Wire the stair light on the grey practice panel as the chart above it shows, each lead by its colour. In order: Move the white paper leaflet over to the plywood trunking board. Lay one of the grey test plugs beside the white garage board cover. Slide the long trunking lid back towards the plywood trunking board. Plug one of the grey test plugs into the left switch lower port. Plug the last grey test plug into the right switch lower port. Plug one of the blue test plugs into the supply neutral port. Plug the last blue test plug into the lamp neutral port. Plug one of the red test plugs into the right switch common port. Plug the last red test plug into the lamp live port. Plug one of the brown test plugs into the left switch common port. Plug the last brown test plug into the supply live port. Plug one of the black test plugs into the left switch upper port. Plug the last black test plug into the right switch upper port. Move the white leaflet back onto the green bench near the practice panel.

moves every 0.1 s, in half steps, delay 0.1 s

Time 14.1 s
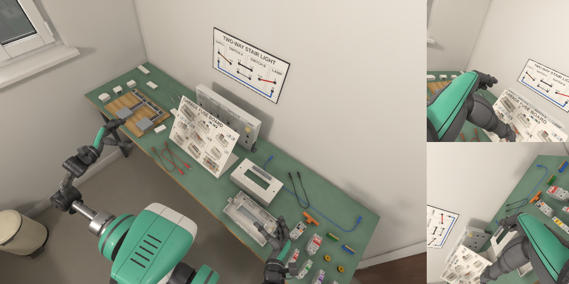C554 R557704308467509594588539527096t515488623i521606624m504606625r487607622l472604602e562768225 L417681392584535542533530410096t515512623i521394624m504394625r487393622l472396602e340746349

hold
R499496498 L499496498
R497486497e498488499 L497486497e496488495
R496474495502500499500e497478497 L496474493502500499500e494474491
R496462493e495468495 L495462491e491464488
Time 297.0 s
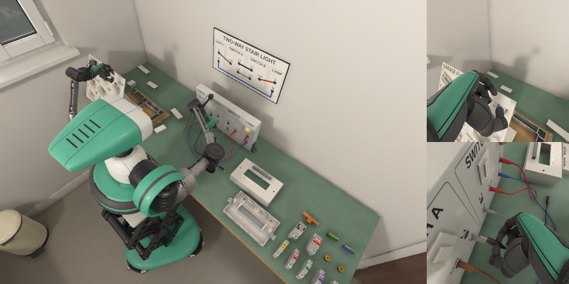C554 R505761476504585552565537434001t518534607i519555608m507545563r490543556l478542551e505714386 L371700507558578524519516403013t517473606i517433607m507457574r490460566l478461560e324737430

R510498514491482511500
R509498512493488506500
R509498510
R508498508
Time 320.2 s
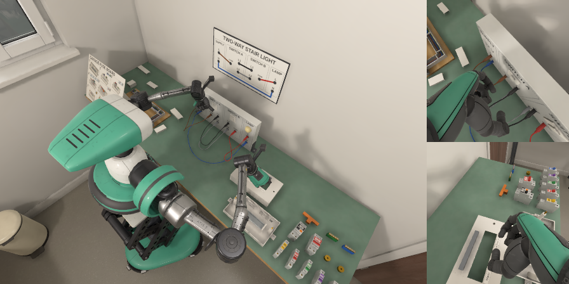C554 R565743377515586549570526433013t517527606i517567608m506544574r490540566l478539560e518696287 L500728477554582480540454421025t516481606i516425608m506457574r490460566l479461559e406710475

L440420537506536498500e435458528
L442418537506538498500
L442420537506538498500
L444420538505536496500
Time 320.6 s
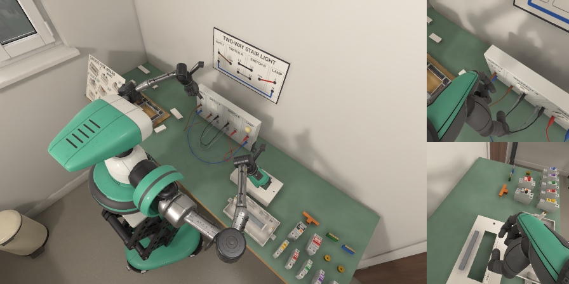C554 R565743377515586549570526433013t517527606i517567608m506544574r490540566l478539560e518696287 L487711485548582469516457411025t516481606i516425608m506457574r490460566l479461559e393702480

L444420538505534496500
L446418539505534496500
L450422536503530495500
L455432531503524497500e469464502
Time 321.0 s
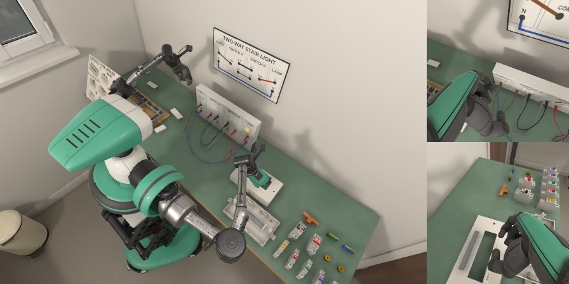C554 R565743377515586549570526433013t517527606i517567608m506544574r490540566l478539560e518696287 L475694493542582461492460409025t516481606i516425608m506457574r490460566l479461559e386697481

L465446524503518497500e473462501
L474460518501512498500e479474499
L486480510
hold
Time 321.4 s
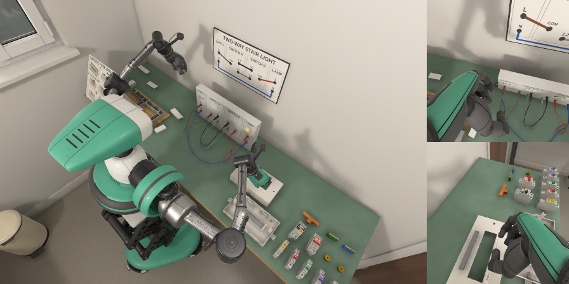C554 R565743377515586549570526433013t517527606i517567608m506544574r490540566l478539560e518696287 L469685497540582458483462409025t516481606i516425608m506457574r490460566l479461559e381691481

L502500499
hold
hold
B499503500
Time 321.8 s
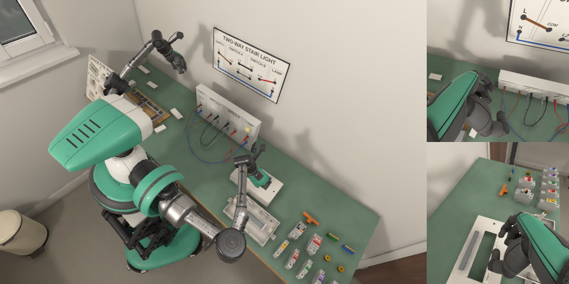C554 R565743377515586549570526433013t517527606i517567608m506544574r490540566l478539560e518696287 L469685497540582458483462409025t516481606i516425608m506457574r490460566l479461559e382691481

B496508500
B494515500
B491521500
B489526500
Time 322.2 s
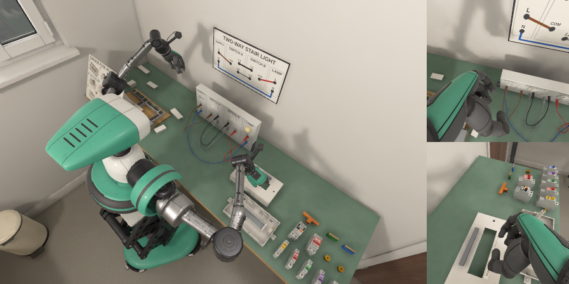C554 R560743378515586549570526433013t517527606i517567608m506544574r490540566l478539560e513696290 L464685498539582458483462409025t516481606i516425608m506457574r490460566l479461559e376691483

B486531500
B485536500
B483540500
B481543501
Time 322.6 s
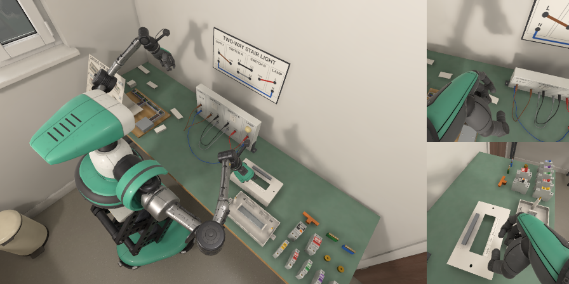C554 R547743383515586549570526433013t517527606i517567608m506544574r490540566l478539560e502696294 L451685503539582458483462409025t516481606i516425608m506457574r490460566l479461559e365691487

B480546501
B479548500
B479550500
B478550500
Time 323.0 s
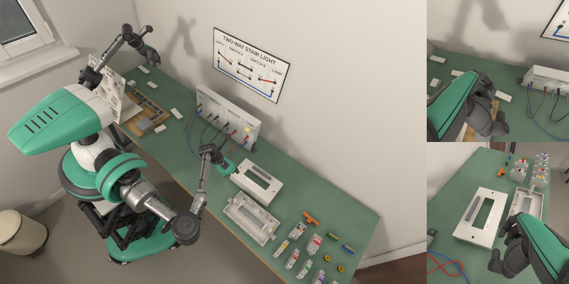C554 R523743392515586549570526433013t517527606i517567608m506544574r490540566l478539560e477696303 L427685512540582458483462409025t516481606i516425608m506457574r490460566l479461559e340691497

B479550501
B479550500
B479549500
B480546500
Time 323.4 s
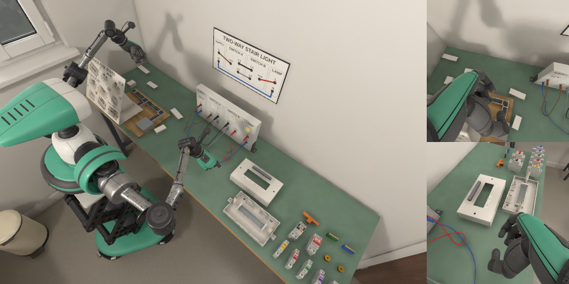C554 R501743401515586549570526433013t517527606i517567608m506544574r490540566l478539560e455696311 L405685521540582458483462409025t516481606i516425608m506457574r490460566l479461559e318691505

B482542501
B483539500
B485535500
B487530500
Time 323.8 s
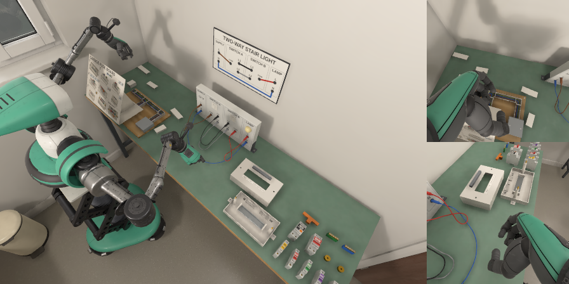C554 R484743407515586549570526434013t517527606i517567608m506544574r490540566l478539560e438696318 L387685527540582458483462409025t516481606i516425608m506457574r490460566l479461559e300691511

B489525501
B491519500
B494514500
B497508500
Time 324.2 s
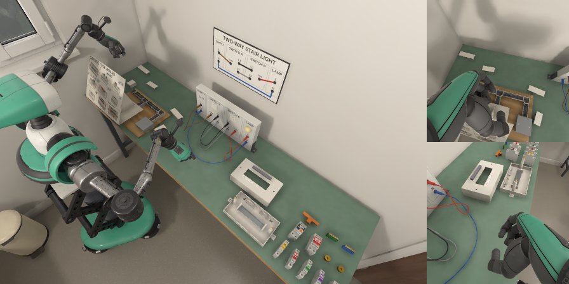C554 R474743411515586549570525434013t517527606i517567608m506544574r490540566l478539560e429696321 L378685530540582458483462409025t516481606i516425608m506457574r490460566l479461559e291691514

hold
hold
hold
hold
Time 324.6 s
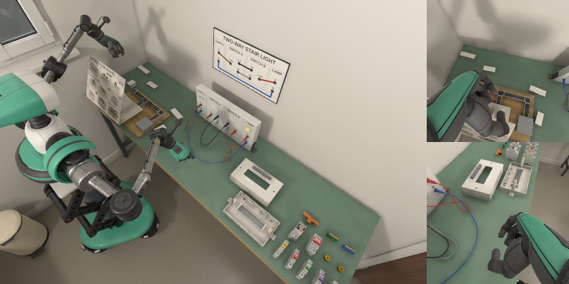C554 R474743411515586549570526434013t517527606i517567608m506544574r490540566l478539560e428696322 L378685531540582458484462409025t516481606i516425608m506457574r490460566l479461559e290691515

hold
hold
hold
hold
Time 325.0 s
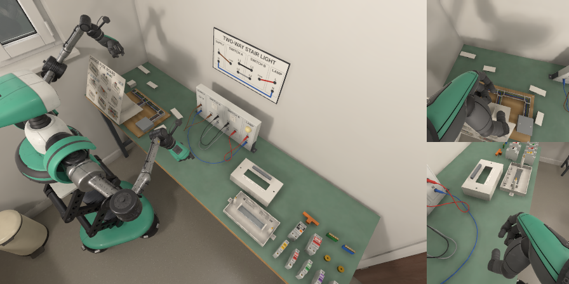C554 R474743411515586549570526434013t517527606i517567608m506544574r490540566l478539560e428696321 L378685531540582458484462409025t516481606i516425608m506457574r490460566l479461559e290691515

hold
Lt500501503i500497505m500500503
Lt501508512i501488514m499496520
Lt502519517i502477516m499479540
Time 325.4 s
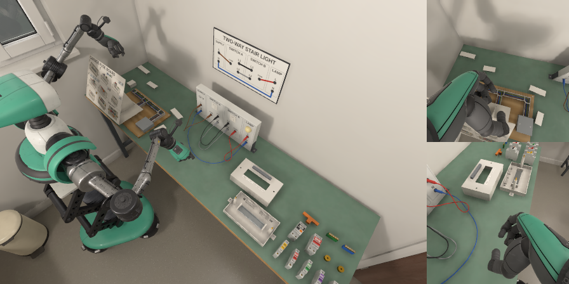C554 R474743411515586549570526434013t517527606i517567608m506544574r490540566l478539560e428696321 L378685531540582458484462409027t516482609i516423612m506457577r490460566l479461559e290691515

Lt500527512i504476510m500447544
Lt500522504i506484502m501448527
Lt498512499i505493499m501462508
Lt498505499m501482500
